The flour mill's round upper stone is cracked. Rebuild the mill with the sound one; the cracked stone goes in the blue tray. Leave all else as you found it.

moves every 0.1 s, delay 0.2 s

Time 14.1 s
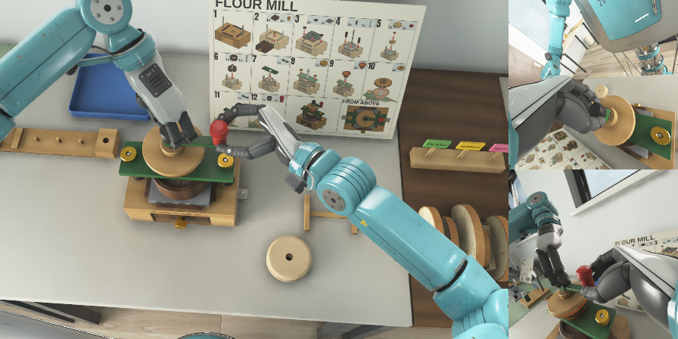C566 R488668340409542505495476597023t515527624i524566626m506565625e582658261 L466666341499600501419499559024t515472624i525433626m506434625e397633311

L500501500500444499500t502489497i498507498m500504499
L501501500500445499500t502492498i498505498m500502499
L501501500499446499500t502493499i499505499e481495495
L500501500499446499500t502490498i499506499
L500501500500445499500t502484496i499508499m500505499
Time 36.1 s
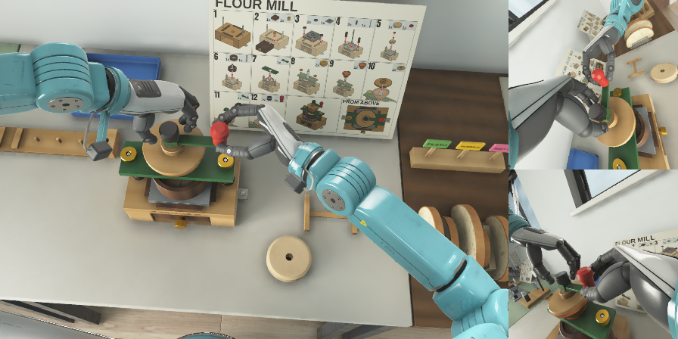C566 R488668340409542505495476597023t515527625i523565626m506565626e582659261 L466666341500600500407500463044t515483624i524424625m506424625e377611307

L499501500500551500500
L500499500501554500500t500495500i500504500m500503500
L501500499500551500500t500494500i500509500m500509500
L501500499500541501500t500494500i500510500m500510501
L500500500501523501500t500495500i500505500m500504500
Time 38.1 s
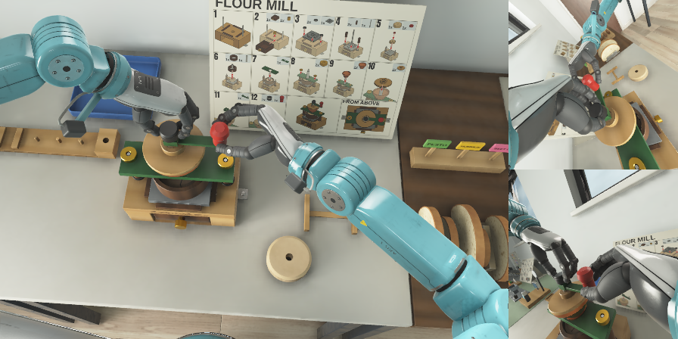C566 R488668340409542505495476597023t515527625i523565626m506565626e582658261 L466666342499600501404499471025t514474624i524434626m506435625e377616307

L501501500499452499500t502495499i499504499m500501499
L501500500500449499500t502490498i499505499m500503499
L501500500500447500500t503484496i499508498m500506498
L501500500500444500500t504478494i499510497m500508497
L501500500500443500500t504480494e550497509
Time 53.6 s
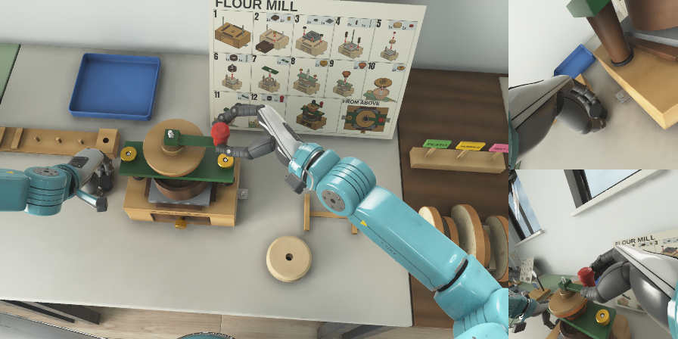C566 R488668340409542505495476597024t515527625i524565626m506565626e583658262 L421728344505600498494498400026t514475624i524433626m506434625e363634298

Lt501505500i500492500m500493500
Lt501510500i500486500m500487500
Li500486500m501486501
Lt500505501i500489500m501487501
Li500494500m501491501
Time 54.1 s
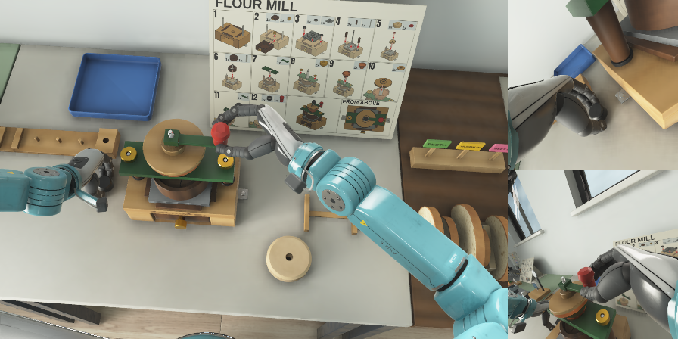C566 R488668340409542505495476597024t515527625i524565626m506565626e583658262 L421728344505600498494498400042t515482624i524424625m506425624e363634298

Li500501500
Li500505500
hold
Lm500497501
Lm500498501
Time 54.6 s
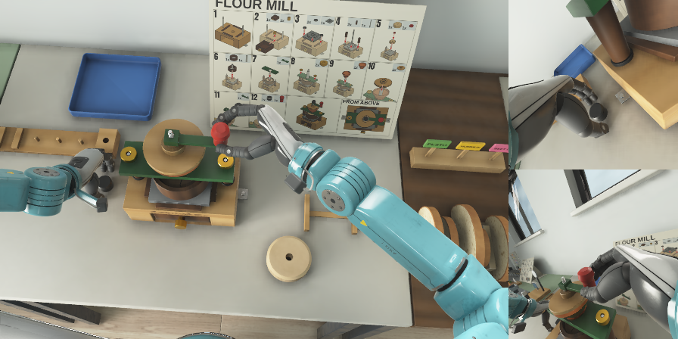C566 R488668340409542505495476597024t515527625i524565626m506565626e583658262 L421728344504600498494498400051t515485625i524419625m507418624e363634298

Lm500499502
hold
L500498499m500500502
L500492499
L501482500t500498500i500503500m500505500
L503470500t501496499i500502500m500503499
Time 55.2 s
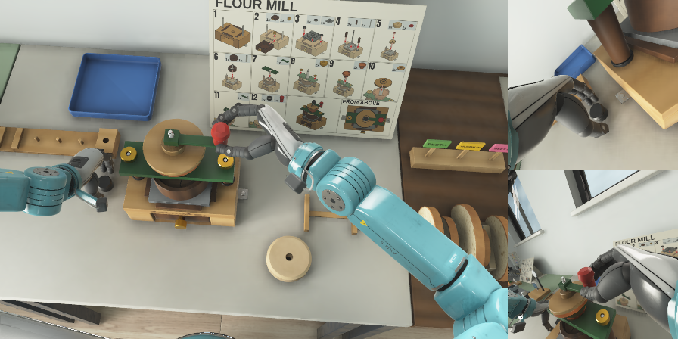C566 R488668340409542505495476597024t515527625i524565626m506565626e583658262 L421726343504600497494498400051t515485625i524421625m507418626e363633298

L508461499500500500500t500498500m500504499e496475501
L513455499t500496499i500502500m500503499e501471504
L517452499500500501500t500501500i500501500e505471505
L519451499500500501500e505471504
L520451499501500501500e507471504
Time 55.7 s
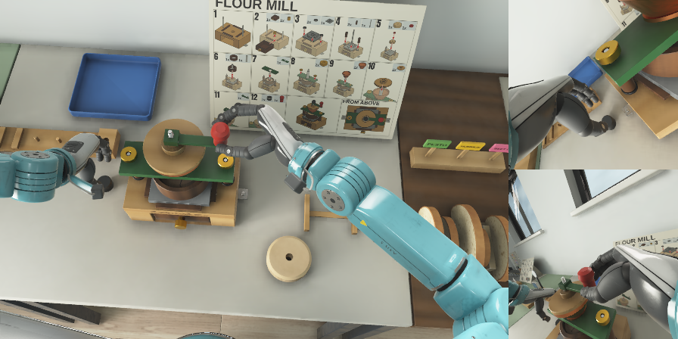C566 R488668340409542505495476597024t515527625i524565626m506565626e583658262 L426706343504600498494498400042t515481624i524424625m506423625e362621299

L520451498
L520451498500500501500
L520451499500500501500
L522452499e517471503
L526454498500500501500e521471504
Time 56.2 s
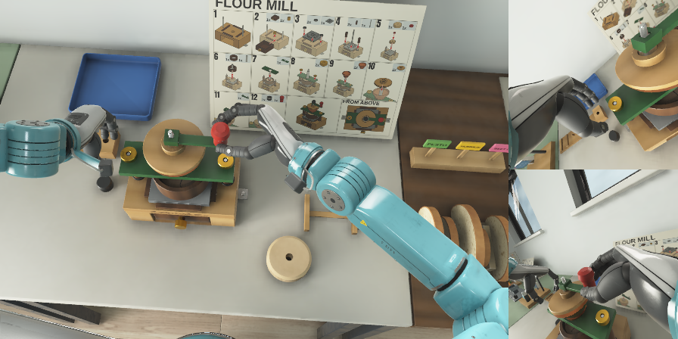C566 R488668340409542505495476597024t515527625i524565626m506565626e583658262 L436680343503600499494499400044t515483624i524424625m506424625e366607300

L533461498e529475507
L541470498500500501500e537480510
L544479498501500501500
L544489497
L536496498501500501500
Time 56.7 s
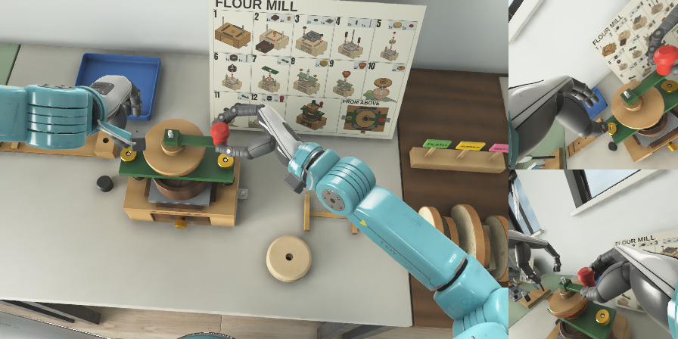C566 R488668340409542505495476597024t515527625i524565626m506565626e583658262 L454662342501600500494500400044t515483624i524424625m506424625e382595304

L526499498
L515500499
L506500500
hold
hold
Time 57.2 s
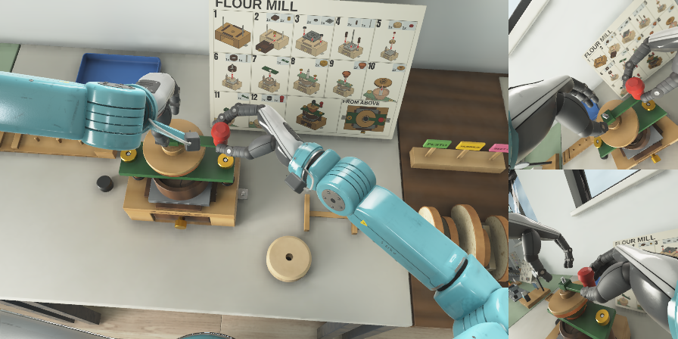C566 R488668340409542505495476597024t515527625i524565626m506565626e583658262 L466661341500600500494500400044t515483624i524424625m506424625e394595307

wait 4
L500505500500501500500
L501511500
L501518499499502500500e501505502
Rt501504499m500499499 L501521499t500498500i500503500m500502500e502508503
Rt501509498i500495499m500496499 L500518500t500495500i500505500m500505500e502509503
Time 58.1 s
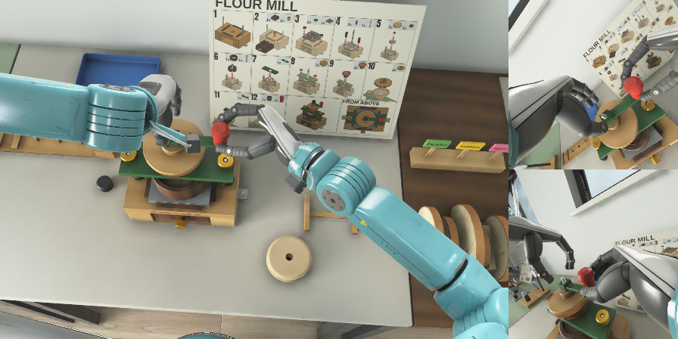C566 R488668340409542505495476597024t515527625i524565626m506565626e583658262 L466664342500600500493500400044t515483624i524424625m506424625e394596308

Rt502515496i499492498m500494498 L500514500
Rt502519494i499490497m500493497 Lt500496500i500505500m500505500
Lt500496500i500505500m500505500
Ri498489497m500493498 L500500500t500496500i500505500m500505500
Lt500496500i500505500m500505500
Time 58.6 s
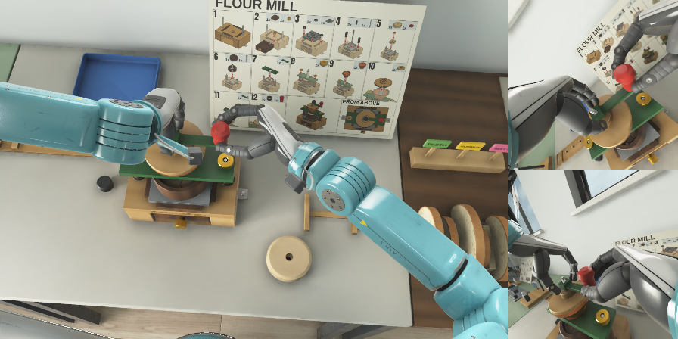C566 R488668340409542505495476597019t516529624i524565625m506562624e583658262 L466671341500600500492500400033t515478624i524430625m506429625e395599309

Rt501517495 Lt500496500i500505500m500505500
Ri499489497m499494497 L500500500t500496500i500505500m500505500
Lt500495500i500505500m500505500
Lt499500500i500500499m500502500
Lt500493498i499504499m500502499
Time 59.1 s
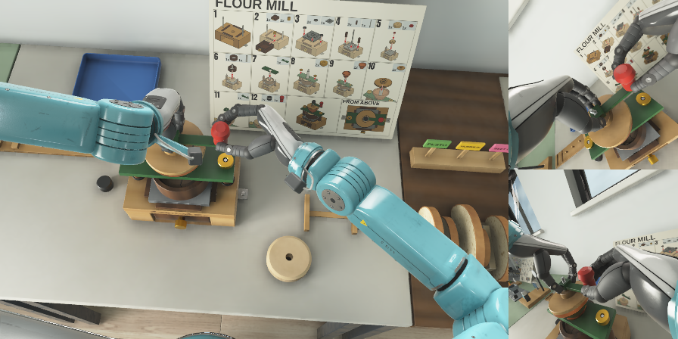C566 R488668340409542505495476597019t516529624i524564626m506562625e583658262 L466671341500600500492500400022t515473625i524436626m506437625e395599309

Lt501485496i499507498m500505498
Lt502480494i499510497m499508496
R500497500 L500498500
R500493500 L500493500t501481494i498511497m499509496
R500487500 L500486500
R500481500 L500480499i498510497
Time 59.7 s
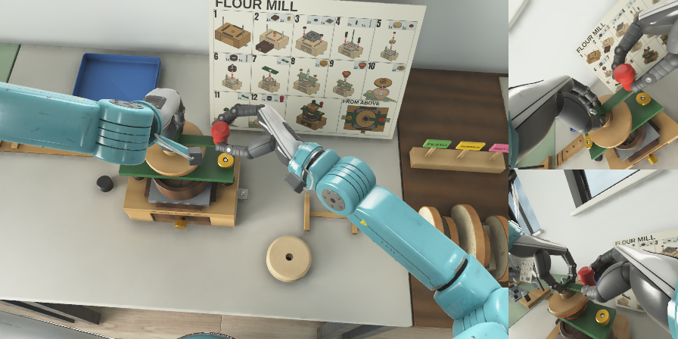C566 R488667340409542505495477597019t516529624i524564626m506562624e583658262 L466670341500600500492500400019t515472624i524437625m506438625e394599309

R500479500 L500479500
R500481500 L500482500
R500486500 L500488500
L500494500
hold
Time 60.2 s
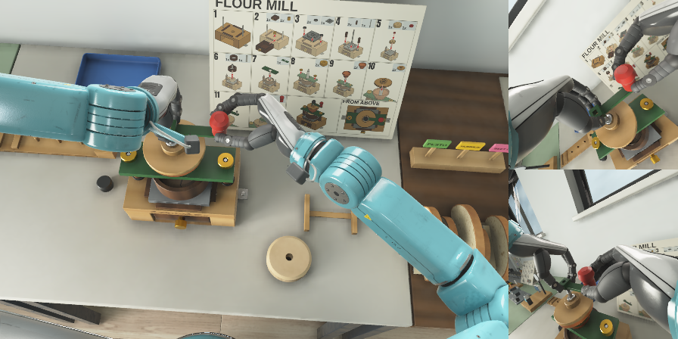C566 R488658340409542505495477597018t516529624i524564626m506562624e583656263 L466661341500600500492500400019t515472624i524438626m506438625e393595307

hold
hold
R494500496 L494500496
R485500490500501500500 L485500491499501500500e483497496
R473501483500501499500 L473501484499502499500e472495492
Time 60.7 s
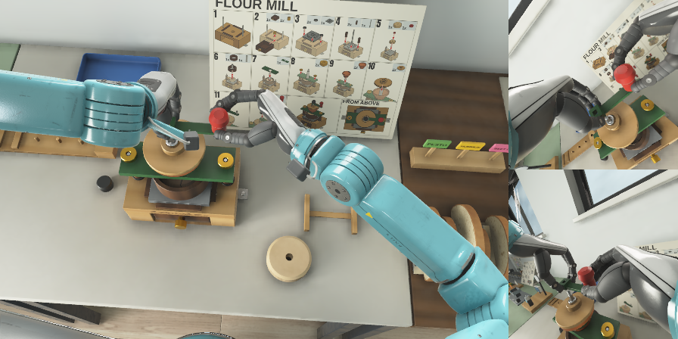C566 R487657340409542505495477597018t516529624i524564626m506562624e583657263 L466660341500600500492500400019t515472624i524438626m506438625e392594307

R464503477500502499500 L465504478499502499500
R462512471500502499500 L462514473499502499500
R466523468499503499500 L466525470498502500500
R478535468499503499500 L478537470498502500500
R490544471e481533455 L490545472498503500500e495525505
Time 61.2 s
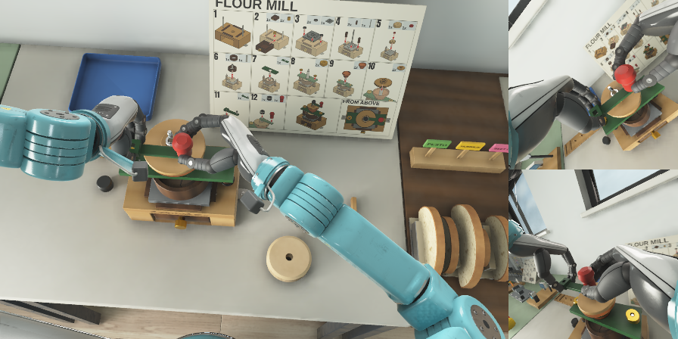C566 R471663327410544508498478597018t516529624i524564626m506562624e570673259 L449666329502600499489499401019t515472624i524438626m506438625e375596302

R499550474499502500500e482529446 L499550475e507529510
R503551476e482522444 L504552477498502500500e513534512
R505551476500502499500m500495499e484514446 L505553478499502499500e515538512
R505552477500502499500e486508450 L505553478499502499500e516540509
R505551477499503499500e488504457 L506552478499502499500e516542507
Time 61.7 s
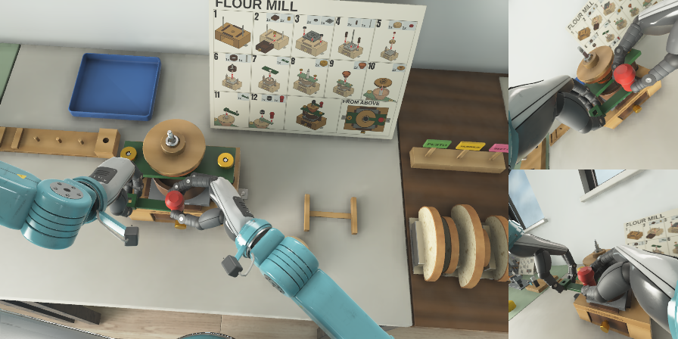C566 R470688313411545511501479598018t516529624i524564626m506562624e561686232 L448691316502600496485497401019t515472624i524438626m506438625e378613307

R505550477e491501465 L506552478499502499500e516542504
R505550480499502499500e498498478 L505550481499502499500e513543500
R504547485 L504546485499502500500e504547493
R502539491 L502539491
R501531497 L500531497e497531490
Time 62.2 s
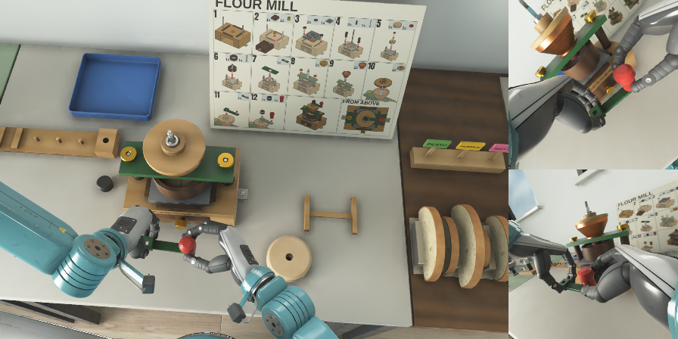C566 R473714302412546513504481598018t516529624i524564626m506562625e559686218 L451718306503600495481495402019t515472624i524437626m506438625e384635308

R500522500 L500522500e495522491
R500515501t501513496i499492497m500496498 L500515500500500499500t501486496i499508498m500506498e495516493
R500507500t500505499i500497499m500499499 L500508500t500495499i500503499m500502499
Rt500499500i500501500m500501500 Lt501500500i500499500m500499500
Rt499499500i500501500m500501500 Lt500501500i500498500m500498500
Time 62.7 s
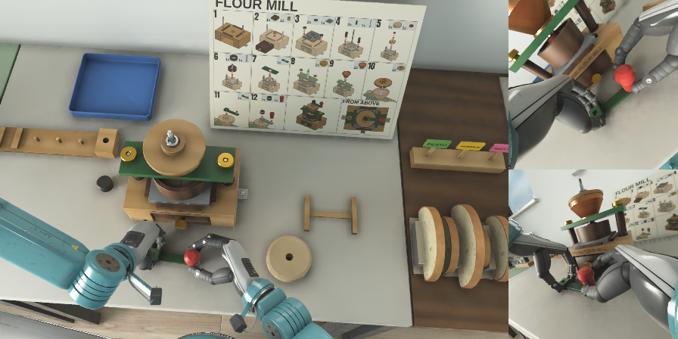C566 R473724302412546513504480598019t516529624i524564625m506562625e561686222 L452728305504600495481496402019t515473624i523438625m506438625e383646304

Rt499498500i500502500m500502500 Lt500501500i500497501m500497501
Rt499498500i500503500m500503500 L499503499t500501500i500496501m500496501
Rt499494500i500506500m500507500 Lt500504500i500490501m500491501
Rt500489500i500511500m500512501 Lt500510499i501483500m500484501
Rt500486500i500513500m500515501 Lt500508500i501481500m500482501
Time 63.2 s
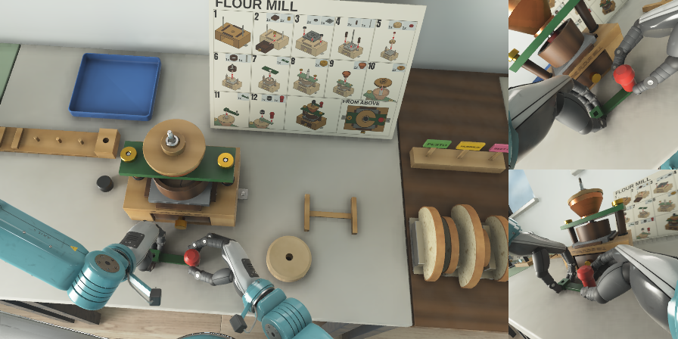C566 R473725301412546513504481598027t515525624i524568626m506566625e561686222 L452728305505600495481496402025t515476625i523437625m506436624e383646304

Rt500490500 Lt500504500i501482500m501484501
Rm500506500 Li501487500m501487501
hold
Li501496501m501493502
Li500499501
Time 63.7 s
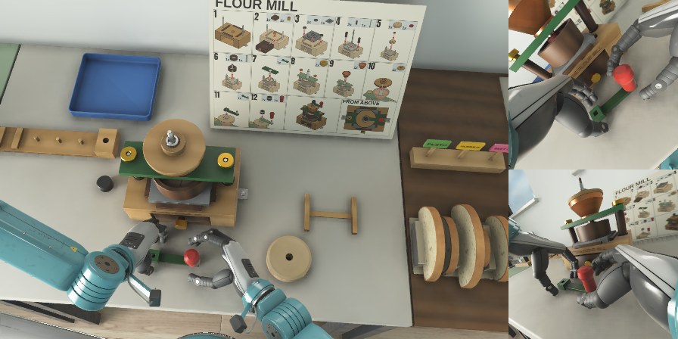C566 R473725301412546513504481598053t515513624i524581626m506581626e561686222 L452728305504600495481496402049t515483625i524417624m506421623e383646304

Li500501501m500495503
Li500502501m500496503
Li500503501m500497503
Li500504500m500497503
Li500504500m500497503
Li500504500
Li500502500m500497503
Lm500497502
hold
Lm500498502
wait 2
L499498498m500498501
L498490499t500502500i500498500m500495501
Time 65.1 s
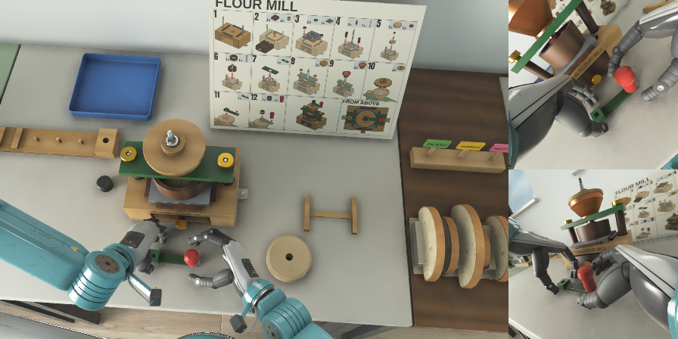C566 R473725301412546513504481598054t515512624i524581626m506581625e561686222 L452727305504600496481497402045t515483625i524423626m506423626e383646304

L498477503499500500500t500508500i500492500m500490500
L497465506m500494499e491474505
L494457512500501501500m500498499e487465505
L491453517500502501500e482460502
L489452519501502501500m500501499e479459499
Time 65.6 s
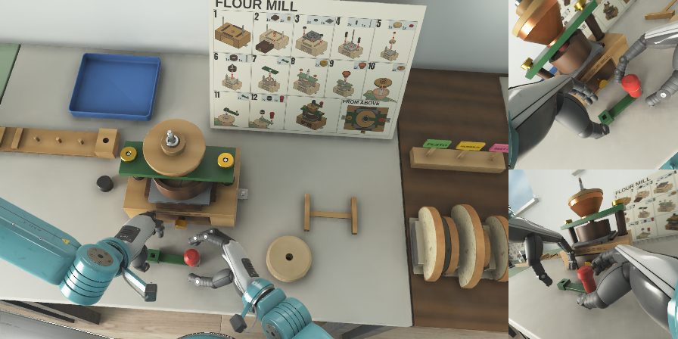C566 R473725302412546513504481598054t515512624i524581626m506581625e561686222 L450716306504600495480496402059t515489625i524416626m507414626e379636306

L489451520501502500500e478459495
L489451520500502501500e479459492
L489451520500502501500e480461489
L489452521501502501500e479466486
Re500496502 L490453522501502500500e482468484
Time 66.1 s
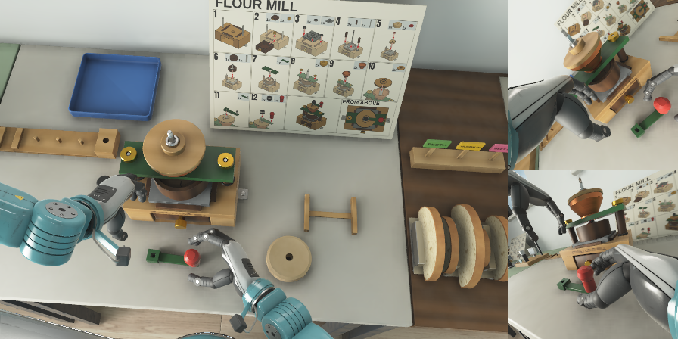C566 R473725302412546513504481598054t515512624i524581626m506581625e561687222 L445691317503600496477497403061t515491625i524415626m506415625e368615302

L494456527501502500500
L499463533501502501500
L508474541501503501500
L518487544
L530495537501502501500e534496518
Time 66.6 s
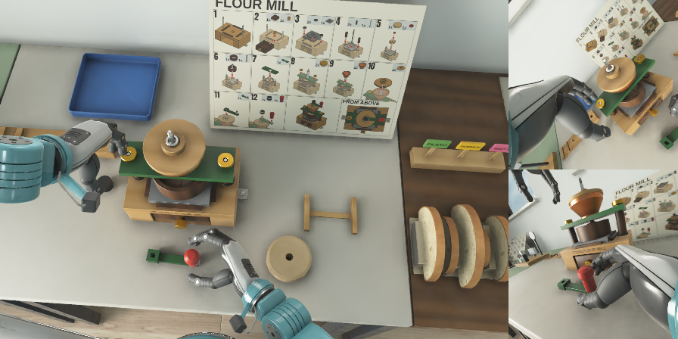C566 R473725302412546513504481598054t515512624i524581626m506581625e561686222 L441669331502600498473498404061t515491625i524415626m506415625e364603298

R500500500 L540499524502503501500e540496519
L544500507e540499517
L541500493e535500513
L530500489501501500500e525499508
L519501491e516497504
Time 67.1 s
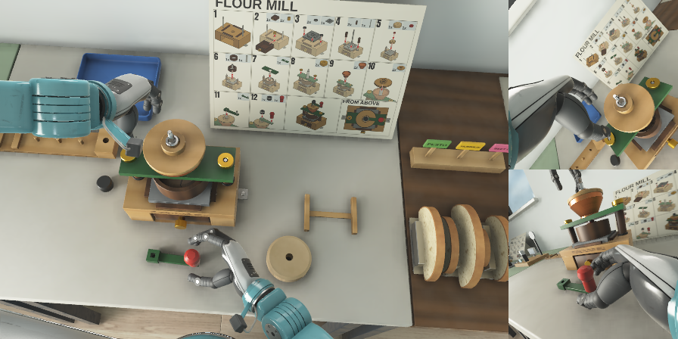C566 R473725302412546513504481598054t515512624i524581626m506581625e561686222 L459666344500600499469499405061t515491625i524415626m506415625e382601307

L510500495
hold
hold
hold
hold
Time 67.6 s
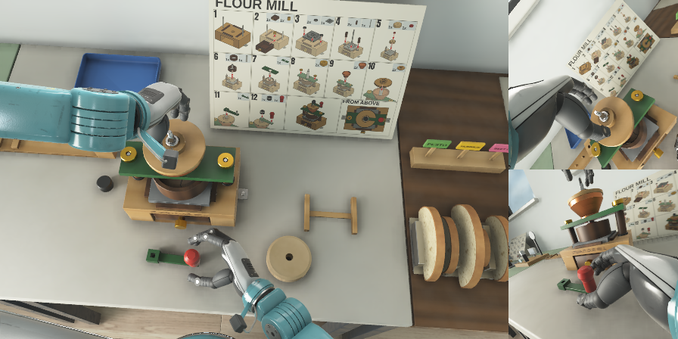C566 R473725302412546513504481598054t515512624i524581626m506581625e561686222 L466666341500600500468500405061t515491625i524415626m506415625e387601308

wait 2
L500506501
L500512501
L500518501501501500500
L500520501t500498500i500502500m500503500
L500518501t500496500i500504500m500505500
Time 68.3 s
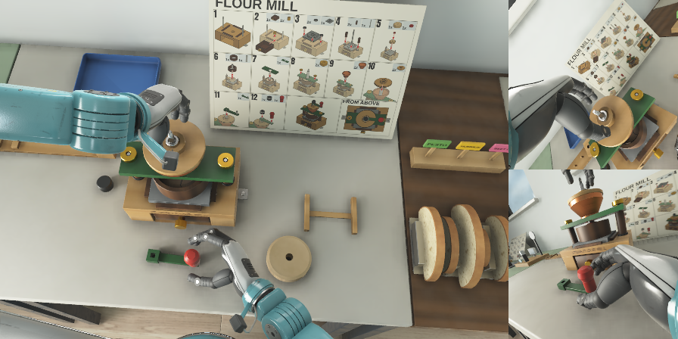C566 R473725302412546513504481598054t515512624i524581626m506581625e561686222 L466670341500600500468500405061t515491625i524415626m506415625e387603309

L500513501m500505500
L500508500t500496500i500504500m500505500
Lt500496500i500505500m500505500
Lm500505500
Lt501496500i500505500m500505500
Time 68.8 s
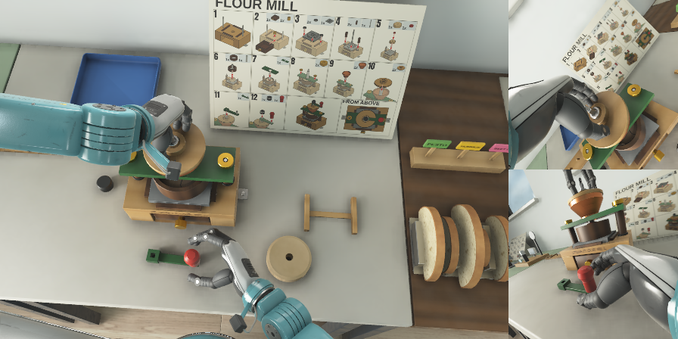C566 R473725301412546513504481598054t515512624i524581626m506581625e561686222 L466676342500600501468501405054t515489625i524419626m506421625e388607309

Li500506500m500505500
Lt501495500m500505500
Li500506499m500505500
Lt500495500i500507499m500505500
Lt500494500m500505500
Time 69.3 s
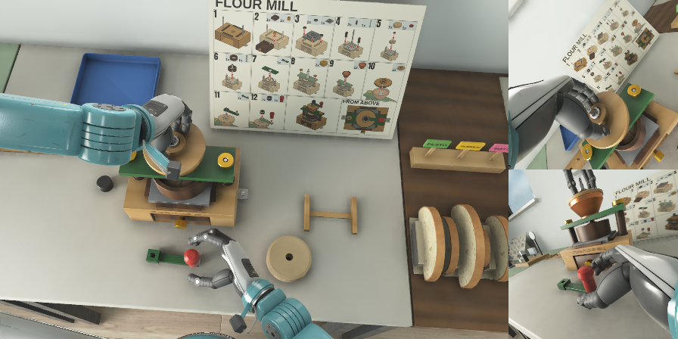C566 R473725301412546513504481598054t515512624i524581626m506581625e561686222 L466675342500600501468501405048t515488625i524422626m506429625e388607309

Li500505500m500500499
Lt500494500i500504500
Lt500494500i500504500
L499504500500500500500t501493500i500502500
Li499500500m500499501
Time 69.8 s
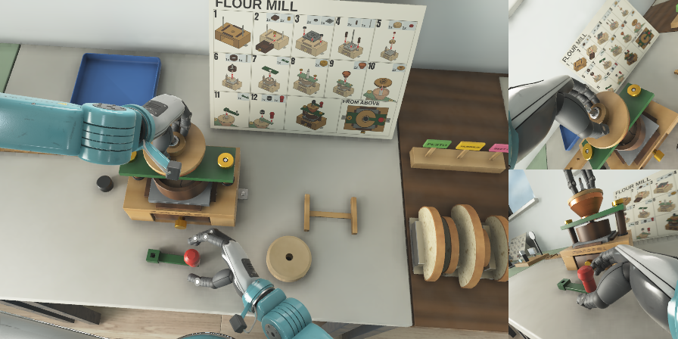C566 R473725301412546513504481598054t515512624i524581626m506581625e561686222 L466676342500600500468500405041t515486625i524430625m506429625e388607309

Lt501492500
Lt500492499
Li500501500
Lt500492500
Lt500497500m500501500
L499499500t501490499i500505499m500505499
L500494500t502482496i499509498m500509497
L500483500t502478494i499511497m500511496
L500473500e499483496
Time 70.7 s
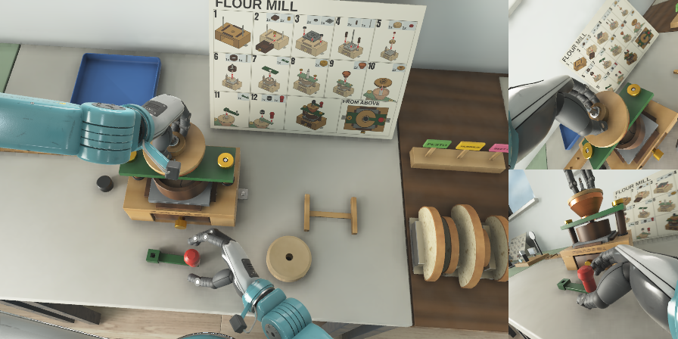C566 R473725302412546513504481598054t515512624i524581626m506581625e561686222 L466675341500600500468500405035t515480625i524430625m506429625e388606309

L500467500t502478494i498512497m499511496e496478494
L500466500
L500472500
L500480500
L500489500
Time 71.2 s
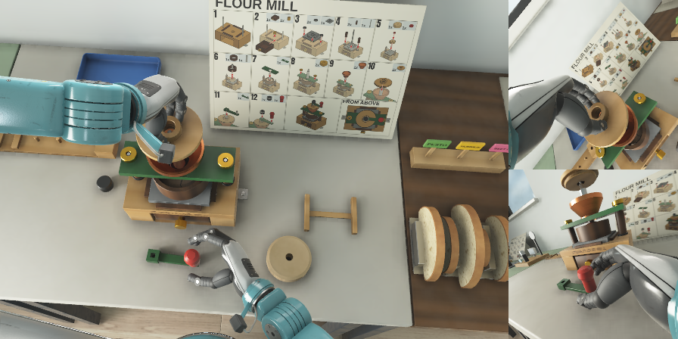C566 R473725302412546513504481598054t515512624i524581626m506581625e561686222 L466660341500600500468500405034t515479624i524430625m505430625e386597307

hold
hold
hold
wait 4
L495496498
L488490497500499500500
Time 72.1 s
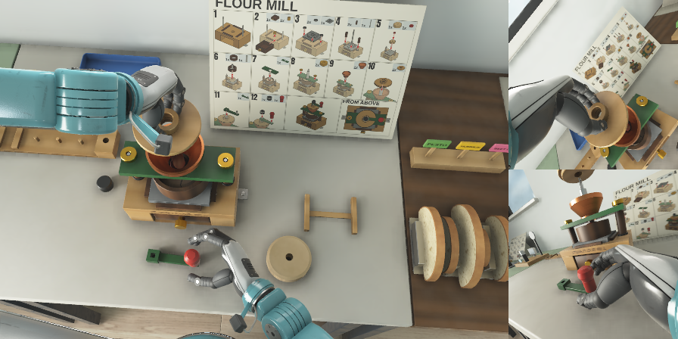C566 R473725302412546513504481598054t515512624i524581626m506581625e561686222 L466657341500600500468500405034t515479624i524430625m505430625e386596306

L479482496500498500500
L471477496500497500500t501478495m501511497
L462478494500496500500e464489481
L455485493500495500500e459494478
L453503492500495500500e459505479
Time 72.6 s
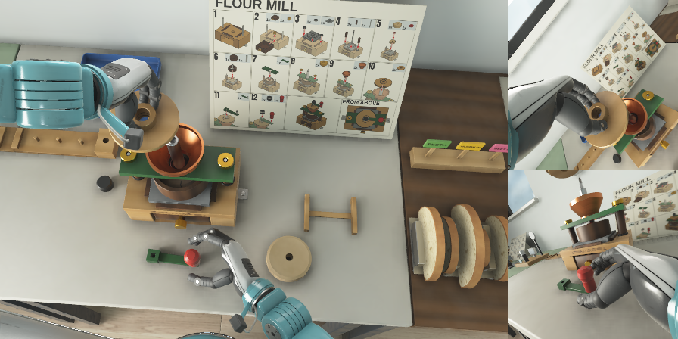C566 R473725302412546513504481598054t515512624i524581626m506581625e561686222 L454648339500600501472501404034t515479624i524430625m506430625e374592300

L456521493500496500500e462516482
L463535494500496500500e469521486
L468541495500496500500
L471544495500496500500
L471545495500496500500
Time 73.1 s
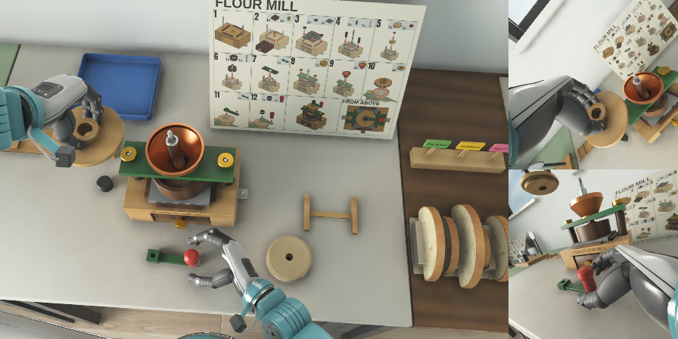C566 R473725302412546513504481598054t515512624i524581626m506581625e561686222 L433659335501600501479502402034t515479624i524431625m507430625e356600291

L471545495500496500500
L471545495500497500500
L471544495500497500500e485522485
L471544495500496500500e485521484
L471544495500496500500e486519484
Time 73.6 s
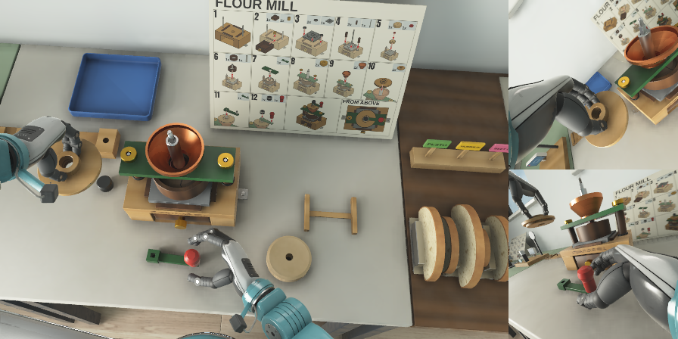C566 R473725302412546513504481598054t515512624i524581626m506581625e561686222 L418683332501600501486502401034t515479624i524431625m507430625e346614284

L471545495500496500500
L471544495500497500500
L472544495500497500500
L477543495500497500500
L483540497
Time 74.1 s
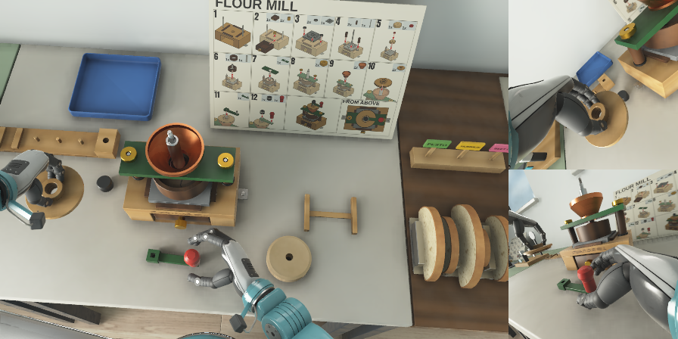C566 R473725302412546513504481598054t515512624i524581626m506581625e561686222 L402707329501600501492501400034t515479624i524431625m507430625e341625276

L491533499501499500500
L497526500
L500519500
L500514500t501483496i499509498m500508497
L500507500500500499500t500494499i500503499m500503499
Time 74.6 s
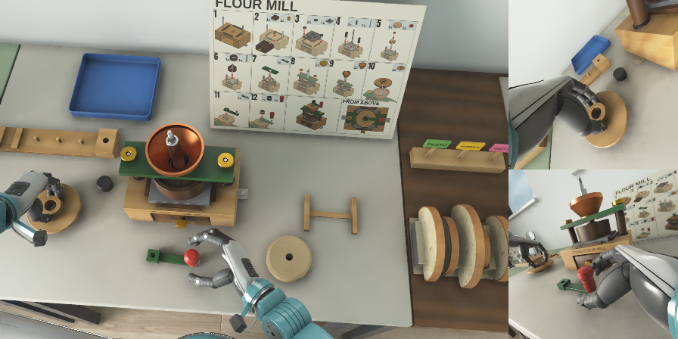C566 R473725302412546513504481598054t515512624i524581626m506581625e561686222 L398723329501600502494502400034t515479624i524431625m507430625e342632276

Lt500501500i500499500m500499500
Lm500499500
Lt500502500i499498500m500498500
Lt500503500i500498500m500498500
L499503499t501506500i500494500m500494500
Lt501513500i500489500m500487499
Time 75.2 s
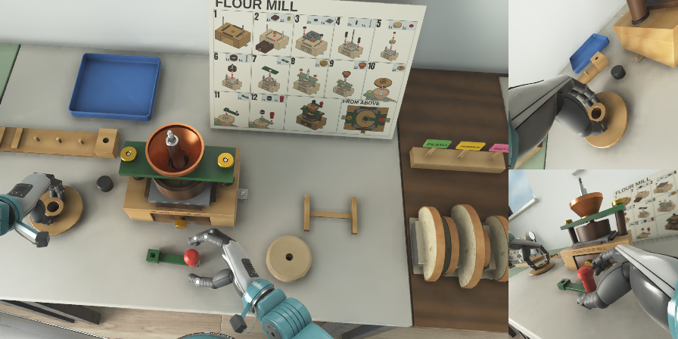C566 R473725301412546513504481598054t515512624i524581626m506581625e561686222 L398724329502600502494502400038t514480624i524428625m507427625e343633277

Lt501515500i500489500m500485499
Lt501515500m500490500
Lt501512500m500498500
Lm500502500
Lt500504500m500503500
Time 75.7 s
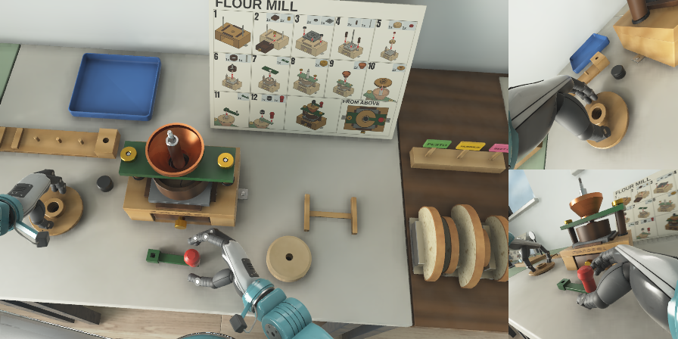C566 R473725302412546513504481598054t515512624i524581626m506581625e561686222 L398724329502600502494502400065t515495624i524416625m507413625e343633277

Lt500497500i500501500m500501500
Lt500486501i499505500m500504500
Lt500477499i499509499m500507499
Lt501474498i499510499m500510498
Lt500499500i500495500m500498500
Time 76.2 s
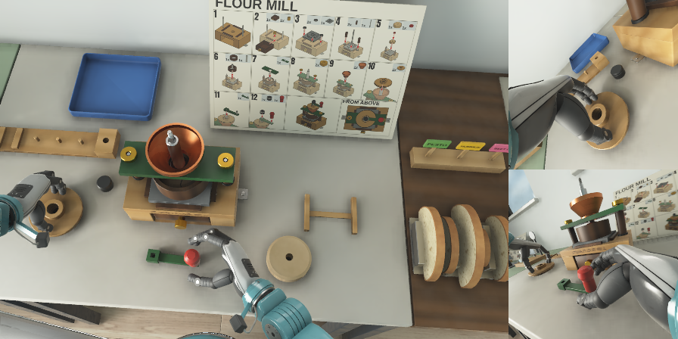C566 R473725301412546513504481598054t515512624i524581626m506581625e561686222 L398724328502600501494502400058t515492624i523420625m507418625e343633277

Lt500509500m500494501
Lt499515501i501491501
Lt499513500i500497500
Lt499511500
Lt499509500i500501500
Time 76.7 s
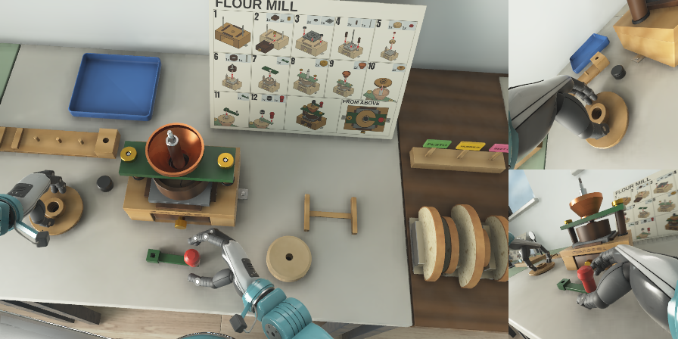C566 R473725302412546513504481598054t515512624i524581626m506581625e561686222 L398724329502600502494502400059t515489624i524415626m507416625e343633277

hold
hold
Lt500503500
Lt500501501
Lt500499501
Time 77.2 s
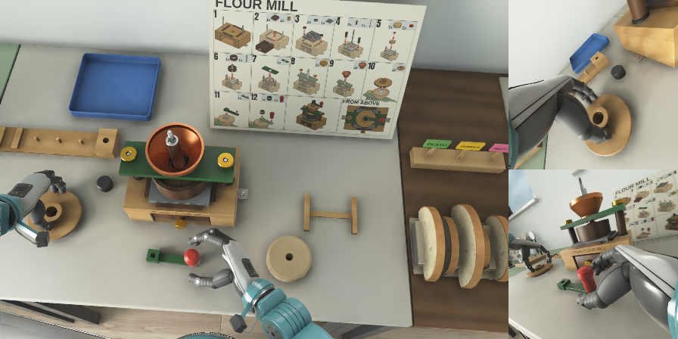C566 R473725302412546513504481598054t515512624i524581626m506581625e561686222 L398724329502600502494502400066t515496624i524416626m507416625e343633277

Lt500497501
Lt500496500
Lt500496500
Lt501495500
Lt501494500
Lt501493500
R502499500 Lt501502500i500492500m500492500
R508495501 Lt501509500i500487500m500487500
R517490501 Lt501513500i500487500m500487500
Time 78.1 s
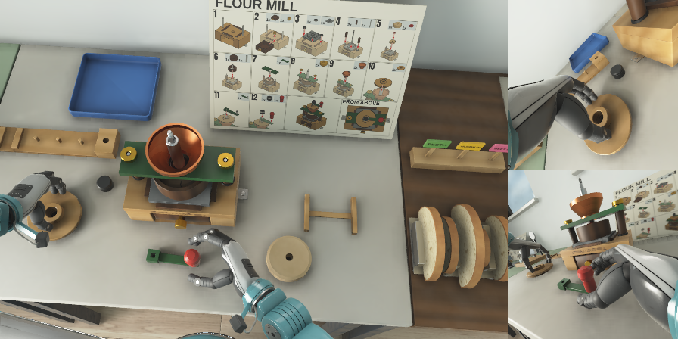C566 R473725301412546513504480598054t515512624i524581626m506581625e561686222 L398724328502600501494501400065t515494624i524414626m507414625e343633277

R526485501500500499500 L500502499t500514499m500492500
R526477504500499495500t500507500i500495500m500495500 Lt500510498
R517469511500496487500t500512500i500489500m500489500 Lt500506499
R507462517501492478500t500504500i500499500m500498500
R500456521501490472500t500509499i499496499m500496499 Lt500501500
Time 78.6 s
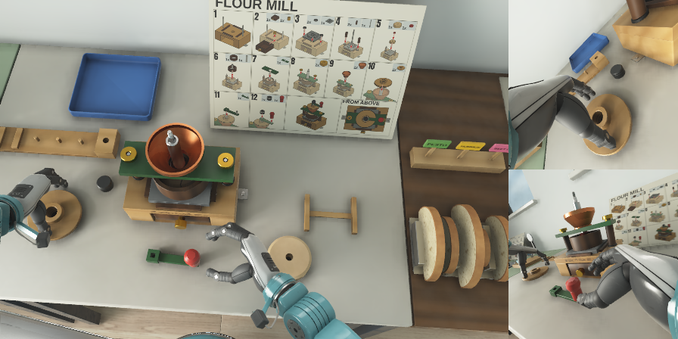C566 R484715304417554511500480598044t515518624i524577626m506576626e569681221 L398724328502600502494502400093t515509624i524401626m507401625e343633277

R498453523501490468500t500502500i500495500m500496500 L500497500t500499500
R497452524501490467500t500503500i500494500m500495500 L500489500t500498501
R496453524501490467500t500501500i500496500m500496500 L500478501t500497501
R495454524501490467500t500506499i499498499m500497499e477484591 L501467502500502500500t500496501
R496456524504487470500t500500501i500499500m500499500e477475581 L503457503500505501500
